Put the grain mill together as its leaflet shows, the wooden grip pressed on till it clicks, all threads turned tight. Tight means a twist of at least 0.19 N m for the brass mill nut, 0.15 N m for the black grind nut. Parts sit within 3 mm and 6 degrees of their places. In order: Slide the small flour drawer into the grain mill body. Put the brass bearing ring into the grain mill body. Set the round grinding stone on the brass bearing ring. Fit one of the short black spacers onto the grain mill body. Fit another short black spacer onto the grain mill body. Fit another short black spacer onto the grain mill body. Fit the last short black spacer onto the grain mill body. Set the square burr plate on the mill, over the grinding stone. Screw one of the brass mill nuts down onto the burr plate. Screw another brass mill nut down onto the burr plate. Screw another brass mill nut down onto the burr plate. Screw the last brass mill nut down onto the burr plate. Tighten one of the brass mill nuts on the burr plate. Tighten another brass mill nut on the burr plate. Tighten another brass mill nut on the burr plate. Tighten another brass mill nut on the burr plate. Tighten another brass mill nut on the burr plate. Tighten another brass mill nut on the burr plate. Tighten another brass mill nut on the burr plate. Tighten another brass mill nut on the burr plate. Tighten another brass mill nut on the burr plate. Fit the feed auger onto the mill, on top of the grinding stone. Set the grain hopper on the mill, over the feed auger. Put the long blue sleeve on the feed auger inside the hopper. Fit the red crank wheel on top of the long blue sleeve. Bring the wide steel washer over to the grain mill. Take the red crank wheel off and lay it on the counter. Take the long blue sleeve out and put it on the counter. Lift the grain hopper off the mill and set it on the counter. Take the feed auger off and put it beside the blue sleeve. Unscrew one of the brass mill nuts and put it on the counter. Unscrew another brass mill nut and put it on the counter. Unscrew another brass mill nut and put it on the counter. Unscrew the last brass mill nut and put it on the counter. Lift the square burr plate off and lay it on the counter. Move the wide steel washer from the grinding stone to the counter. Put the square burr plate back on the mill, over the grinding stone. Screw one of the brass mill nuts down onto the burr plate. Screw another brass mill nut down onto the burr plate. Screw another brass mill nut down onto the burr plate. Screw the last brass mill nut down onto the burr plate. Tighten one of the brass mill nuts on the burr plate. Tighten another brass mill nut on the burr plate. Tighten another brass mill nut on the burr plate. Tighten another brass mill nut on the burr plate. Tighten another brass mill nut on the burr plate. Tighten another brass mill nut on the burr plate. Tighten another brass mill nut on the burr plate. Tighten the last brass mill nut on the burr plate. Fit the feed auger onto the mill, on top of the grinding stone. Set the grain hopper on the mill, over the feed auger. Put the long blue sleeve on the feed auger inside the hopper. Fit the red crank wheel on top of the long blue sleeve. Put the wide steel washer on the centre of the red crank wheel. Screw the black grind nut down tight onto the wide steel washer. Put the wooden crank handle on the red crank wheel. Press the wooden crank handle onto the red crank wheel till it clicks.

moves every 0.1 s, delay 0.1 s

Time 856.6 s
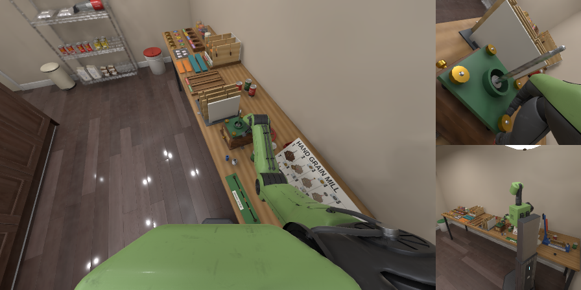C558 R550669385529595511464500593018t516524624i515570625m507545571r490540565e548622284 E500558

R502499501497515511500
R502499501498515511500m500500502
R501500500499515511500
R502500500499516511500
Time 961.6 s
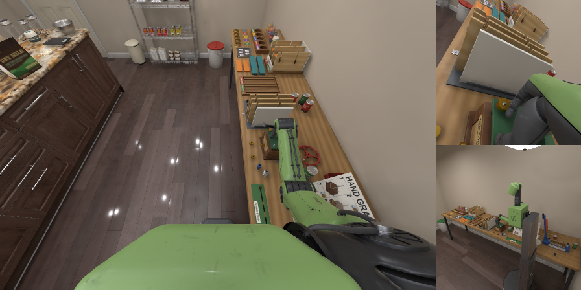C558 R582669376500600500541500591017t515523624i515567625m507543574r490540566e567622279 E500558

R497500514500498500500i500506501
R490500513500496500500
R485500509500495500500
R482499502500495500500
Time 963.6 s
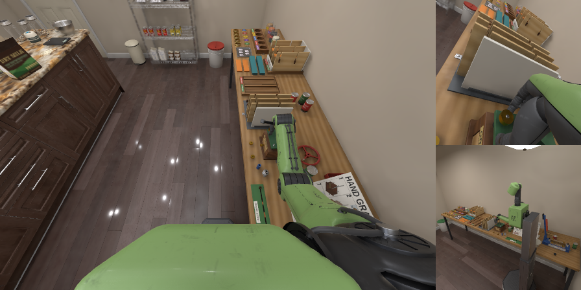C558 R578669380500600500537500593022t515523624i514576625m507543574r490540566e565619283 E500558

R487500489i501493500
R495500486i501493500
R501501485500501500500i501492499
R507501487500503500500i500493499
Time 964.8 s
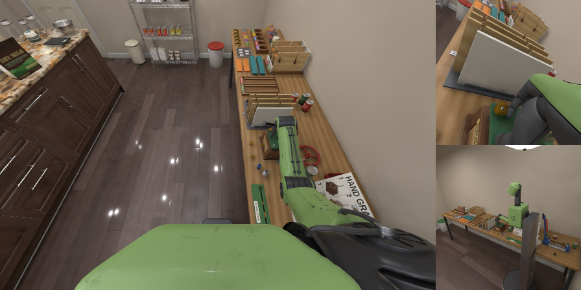C558 R582669378500600499541501591019t515523624i514570625m507543574r490540566e567620283 E500558

R485500509501495500500
R482500503500495500500
R483500496500496500500
R488500489i501494500
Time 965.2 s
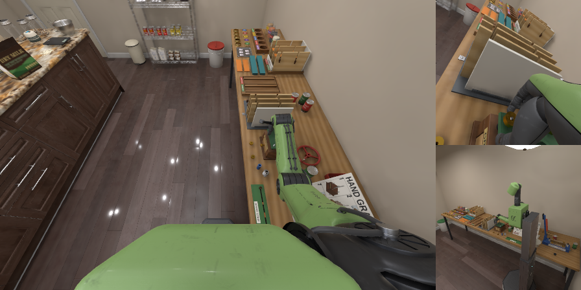C558 R577669380500600500535500594022t515523624i514576626m507543574r490540566e564620283 E500558

R494500486
R501500485500501500500i500494499
R507501486500503500500i500493499
R513501489499504500500i499495499
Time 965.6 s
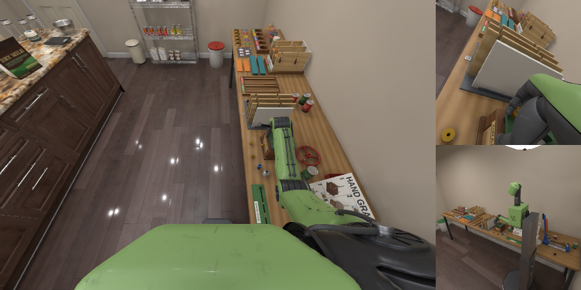C558 R575669375500600500536500593018t515523624i517568625m507543574r490540566e565623277 E500558

R517500494499505500500
R517500501500505500500i498502500
R513501507500503500500i499503500
R507500511i499503500
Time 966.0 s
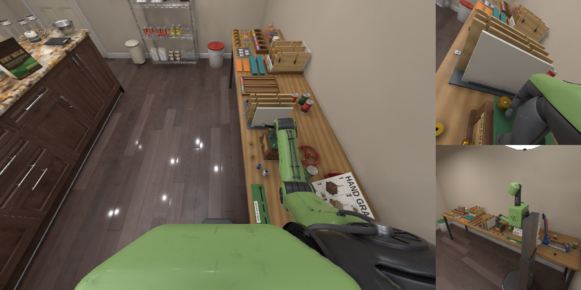C558 R581669374500600500541500591017t515523624i515566625m507543574r490540566e567622278 E500558

R502499513i500505501
R496499513500498500500
R490500511500496500500
R485500508500495500500i501501500
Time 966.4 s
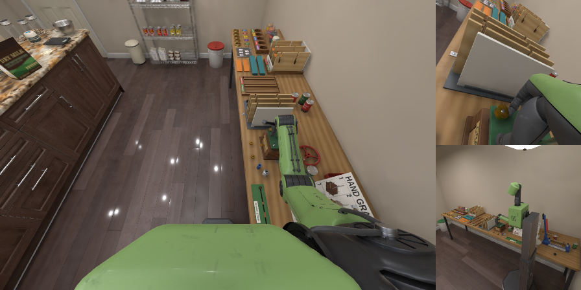C558 R581669379500600500540500592020t515523624i514572626m507543574r490540566e566620282 E500558

R482500503500495500500
R483500496500496500500i502495499
R487500489i501493499
R495500486i501493499
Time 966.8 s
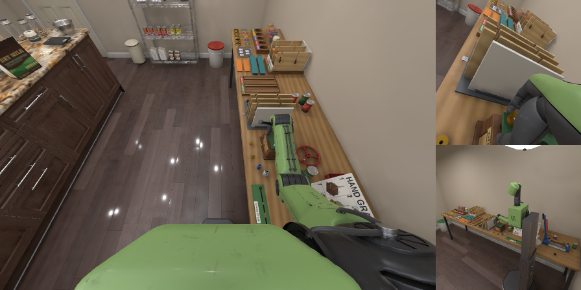C558 R576669379500600500535500594021t515523624i515575626m507543574r490540566e564620282 E500558

R501500485500501500500i500494500
R507500487500503500500
R512501489500504500500
R515501495500504500500i498501500
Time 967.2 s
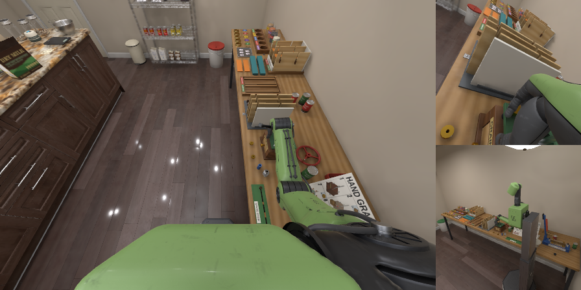C558 R576669374500600500537500593017t515523624i516567625m507543574r490540566e565623278 E500558

R515501501500504500500i498503500
R513500508500503500500i498504500
R508500512i499504500
R502500513i500504500
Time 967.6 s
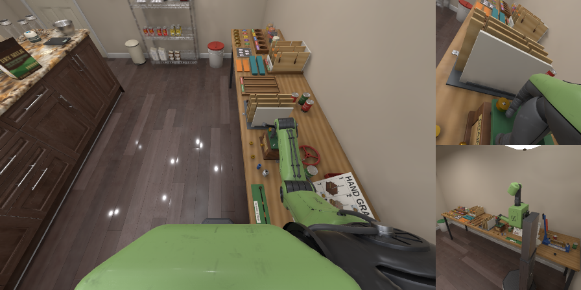C558 R582669376500600500541500591017t515523624i515568625m507543574r490540566e567622280 E500558

R497499513500498500500i500504501
R496499509i500504501
Ri500502501
hold
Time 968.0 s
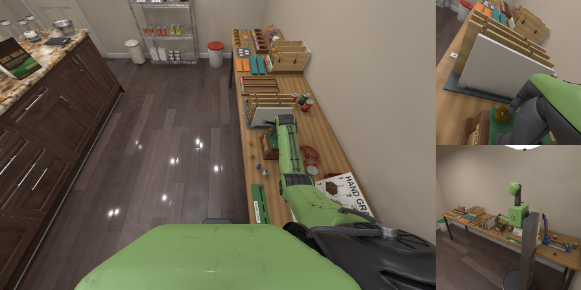C558 R581669379500600500540500592020t515523624i514574626m507543574r490540566e566620283 E500558

hold
Ri501497499
Ri501496499
R499500499i501495499
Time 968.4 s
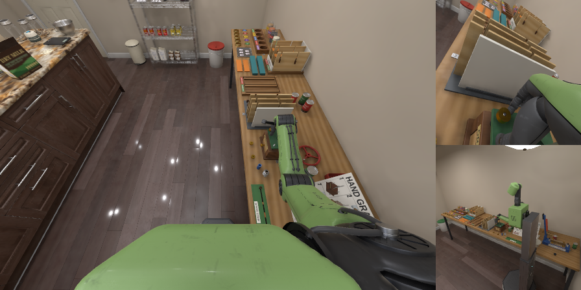C558 R581669379500600500540500592021t515523624i514574626m507543574r490540566e566620283 E500558

hold
Ri501494499
hold
Ri501493499
Ri501492499
R495499500500499500500
R490499502500497500500i501492499
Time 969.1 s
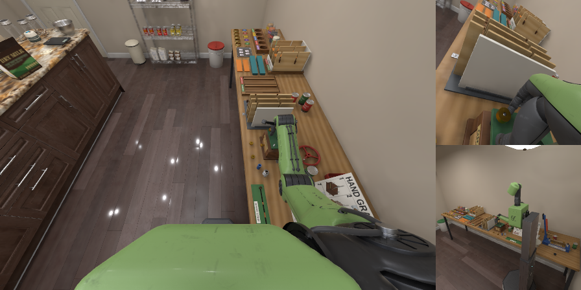C558 R581669379500600500540500592020t515523624i515574626m507543574r490540566e566620282 E500558

R485499502500496500500i502491499
R483500498500496500500i502490499
R485500492499497500500i502488498
R490500486i501487498
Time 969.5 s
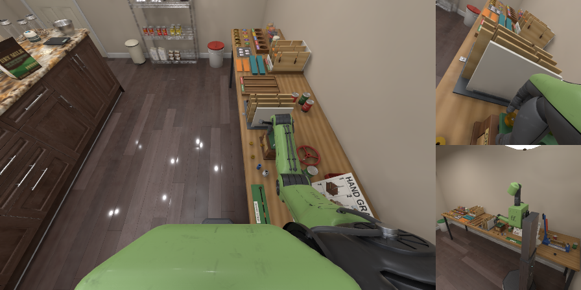C558 R576669379500600501535499594021t515523624i515574626m507543574r490540566e564620282 E500558

R498501484
R505500485500502500500i500497499
R509500489500504500500i499505501
R511500494500504500500i499507501
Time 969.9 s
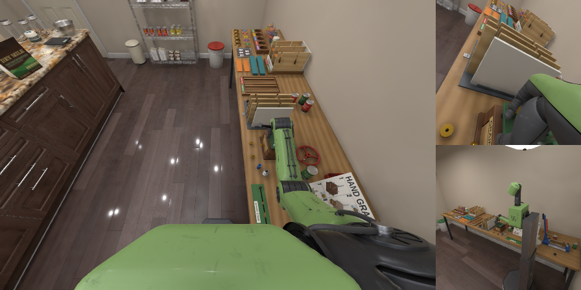C558 R576669374500600500537500593016t515523624i516564624m507543574r490540566e565623277 E500558

R513501499500504500500i499506501
R513500504500504500500i499505501
R510500509i499505501
R506500513i499506501
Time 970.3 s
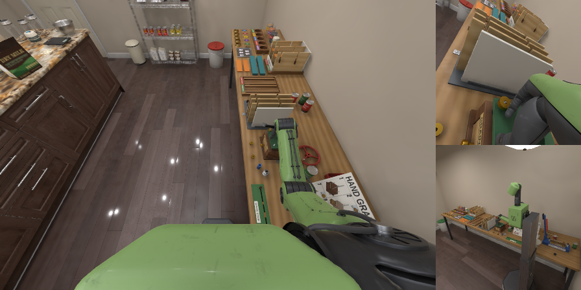C558 R581669374500600500541500591017t515523624i515568625m507543574r490540566e567623278 E500558

R500500515500498500500i500504500
R493500513500497500500
R487499510500496500500
R484500504500495500500
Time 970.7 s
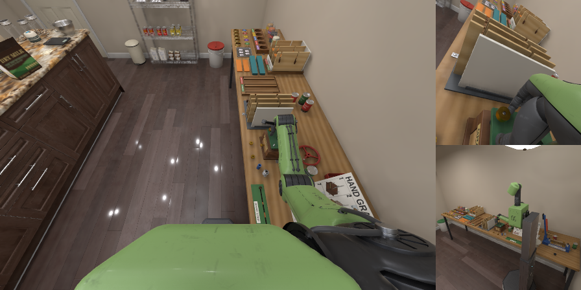C558 R580669379500600500539500592021t515523624i514575626m507543574r490540566e566620282 E500558

R484499498500496500500i501496500
R486500492500497500500i501493500
R491500488i501492500
R497501485500500500500i501490499
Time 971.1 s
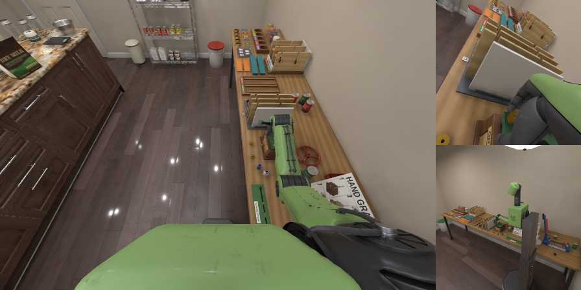C558 R575668378500600500534500594022t515523624i515578626m507543574r490540566e564621282 E500558

R503501485500502500500i500490499
R510501486499504500500i499492499
R515500491499505500500
R516501498500505500500i499501500
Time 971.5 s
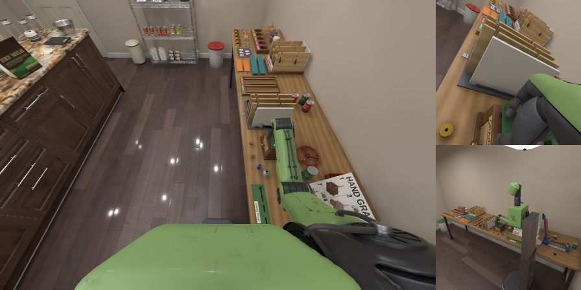C558 R578668373500600500538500592017t515523624i515566625m507543574r490540566e566623277 E500558

R513500504i500504500
R509500509500502500500i500504500
R504499512i500505500
R499500514500499500500
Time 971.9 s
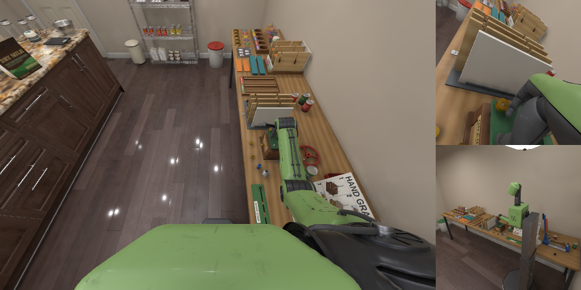C558 R582669375500600500542500591017t515523624i515567625m507543574r490540566e567622279 E500558

R493500513500497500500i500505501
R488500511500495500500i500504501
R483500506500495500500
R481499500500495500500i501497500
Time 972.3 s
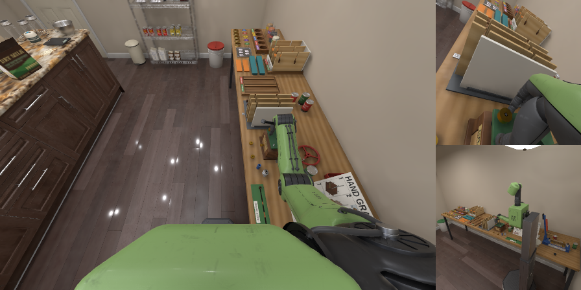C558 R579669380500600500538500593022t515523624i514576626m507543574r490540566e565620283 E500558

R485499492i501494500
R491500487i501493499
R498501485i501492499
R504501485500502500500i500490499
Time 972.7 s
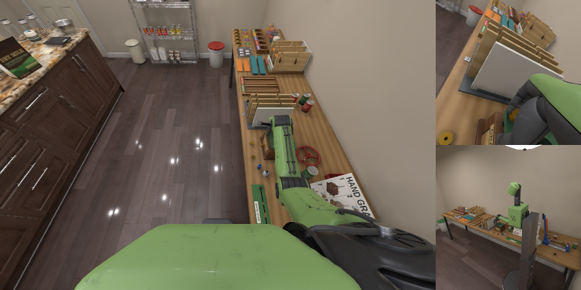C558 R575668377500600500534500594021t515523624i516576626m507543574r490540566e564622281 E500558

R510501487500504500500i499492499
R515500491500505500500
R516501497499505500500i499501500
R514500504i500503500
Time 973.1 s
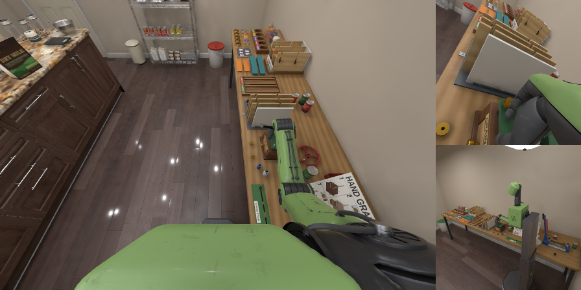C558 R579668373500600500539500592017t515523624i515566625m507543574r490540566e566624277 E500558

R509500510500502500500i500504500
R504499512
R499499513500499500500i499504501
R493499513500497500500i500504501
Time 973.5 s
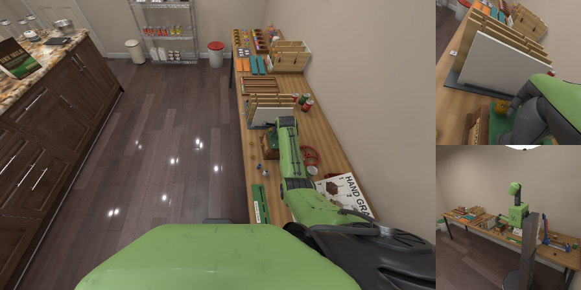C558 R582669377500600500541500591017t515523624i515568625m507543574r490540566e567621280 E500558

R487499511500495500500i500504501
R483500506500495500500
R481500499500495500500i501497500
R484500493i502494499
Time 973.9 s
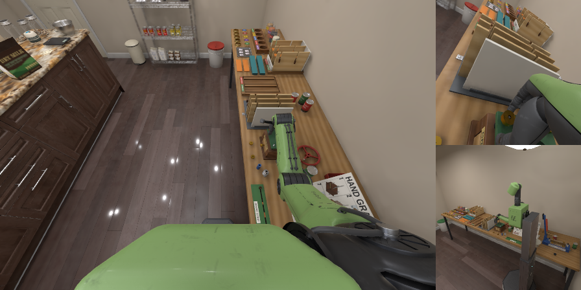C558 R578668380500600500536500593022t515523624i514577626m507543574r490540566e565620283 E500558

R490500487i502492499
R497501484500500500500i501491499
R504501485500502500500i500494499
R510501488500504500500i499495499
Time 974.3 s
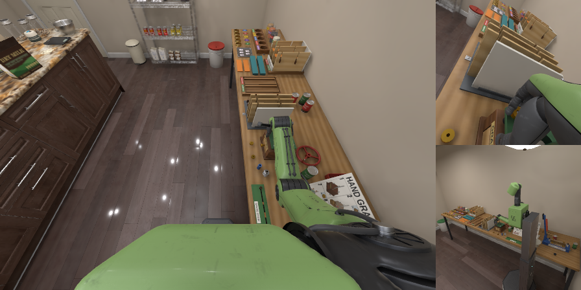C558 R575668376500600500535500594019t515523624i517570625m507543574r490540566e564622279 E500558

R515501492500505500500
R516501497499505500500i498501500
R513500504i499503501
R509500510500502500500i499504501
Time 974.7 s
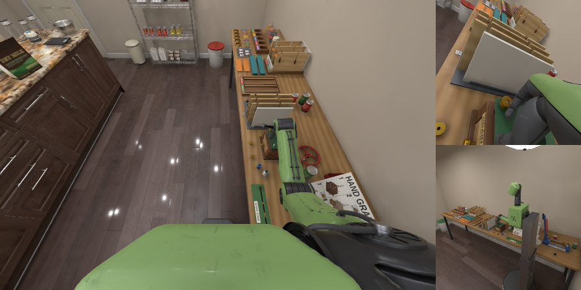C558 R580668374500600500541500591017t515523624i515567624m507543574r490540566e566623277 E500558

R504500512
R499500514500499500500i500504501
R494500512500497500500i500503500
R488499509500495500500i501501500
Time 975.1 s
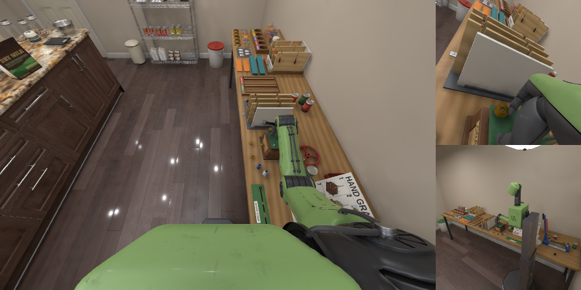C558 R581668378500600500541500591020t515523624i514572626m507543574r490540566e567620282 E500558

R484500504500495500500
R483499498500496500500i501495500
R487500492500497500500
R492500487i501493499
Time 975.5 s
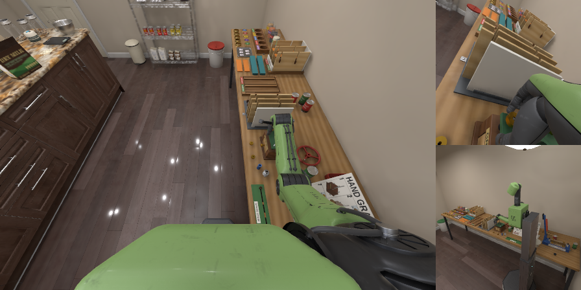C558 R576668379500600500535500594021t515523624i515576626m507543574r490540566e564620283 E500558

R498501485500500500500i500493499
R504501485500502500500
R509500488500503500500
R512500493500504500500
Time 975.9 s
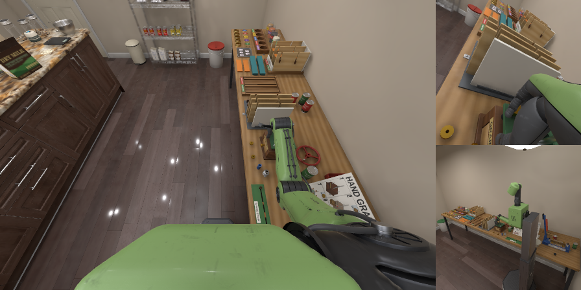C558 R576668374500600500536500593017t515523624i516567625m507543574r490540566e564623278 E500558

R514501499499504500500i499501500
R513500504499504500500i499503500
R509499509
R505500512i500503500
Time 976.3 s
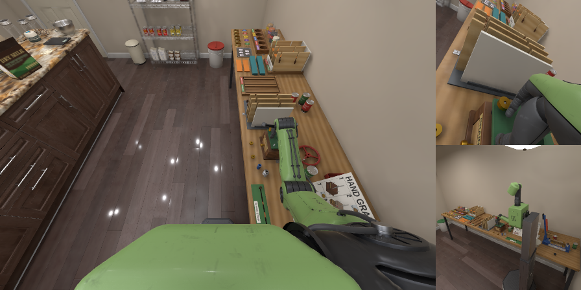C558 R581668374500600499541501591018t515523624i515569625m507543574r490540566e567623278 E500558

R500500513501499500500i500503500
R493500512501497500500
R492499512500497500500
R496500512i501497500
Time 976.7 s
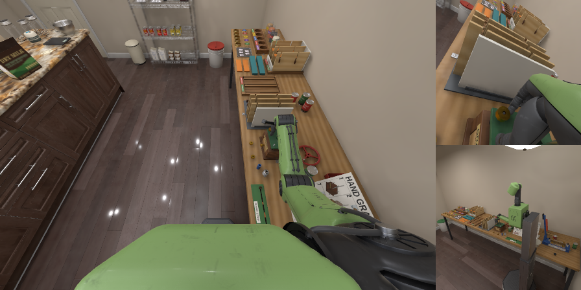C558 R580668379500600500539500592021t515523624i514575625m507543574r490540566e566620282 E500558

R500500509i501496500
R502500505
hold
hold
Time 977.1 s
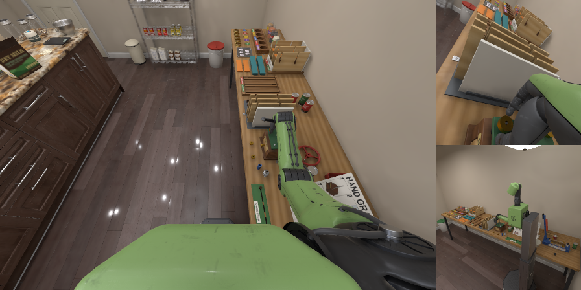C558 R581668383500600500539500592019t515523624i515571625m507543574r490540566e565617286 E500558

hold
R499500499t500504500i500496500
hold
Ri500496500
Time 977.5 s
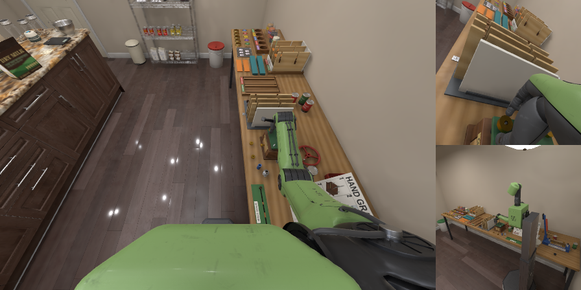C558 R581668382500600500539500592016t516525624i515569625m507543574r490540566e566617286 E500558

Rt500503500i500496500
Rt500503500i500496500
Rt500503500i500496500
Rt499503500i499500500
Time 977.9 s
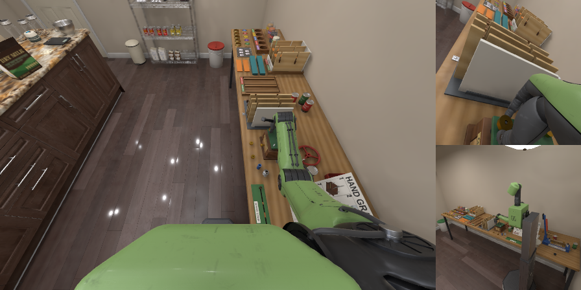C558 R581668382500600500539500592011t516529624i515566626m507543574r490540566e565618286 E500558

Rt499504500
Rt500502500i501495499
Rt501505498i502490497m500500498r500500498
Rt501509497i502486496m500500497r500500497
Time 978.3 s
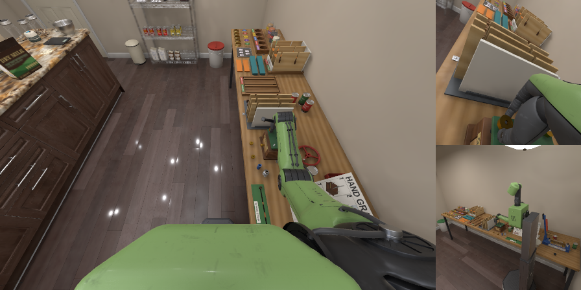C558 R581668382500600500539500592009t515530624i515565625m507543574r490540565e566618286 E500558

Rm500500497
Rm500500497r500500497
Rm500500497r500500497
Ri502489497m500500497
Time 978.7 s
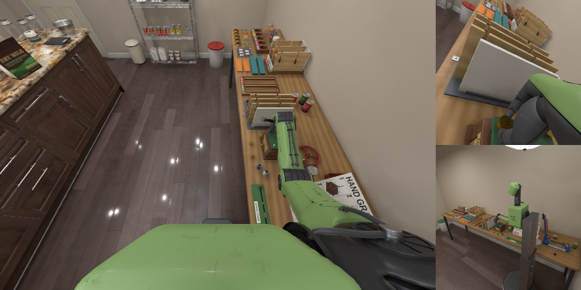C558 R581668382500600500539500592008t515530624i515564625m507543571r490540562e565618286 E500558

Rm500500497r500500497
hold
Rm500500497r500501497
R500498500
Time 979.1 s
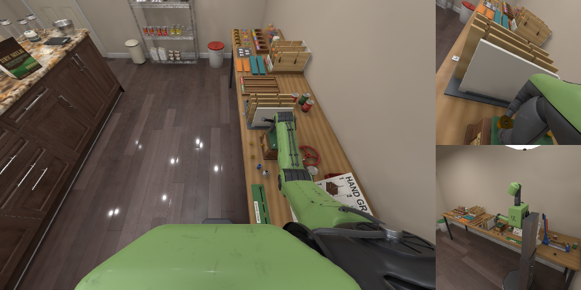C558 R581668382500600500539500592008t515530624i516564625m507543567r490540558e565617286 E500558

R500497500t501509497m500500497
R499496500m500501498r500501499
R499495500
R499495500
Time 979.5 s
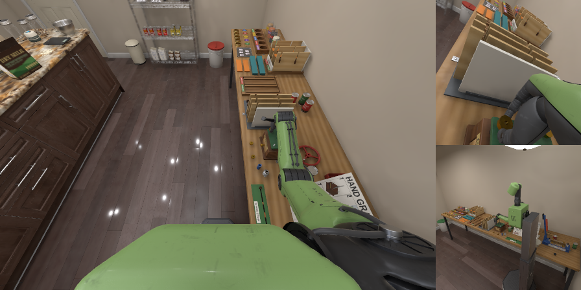C558 R581667382500600500539500592009t515530624i516564625m507544564r490542557e566617286 E500558

R500495499
R500494499
R500495500
R499497500
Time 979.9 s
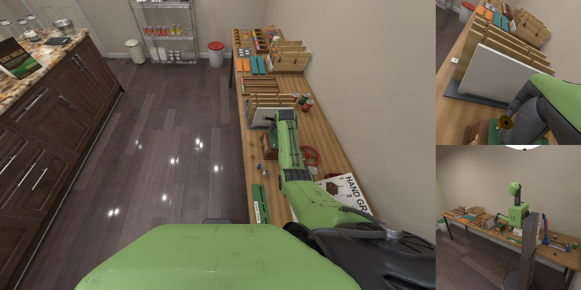C558 R581665382500600500539500592009t515530623i516564625m507544564r490542556e566617286 E500558

hold
hold
Rt502510498m500501499r500501499
hold
hold
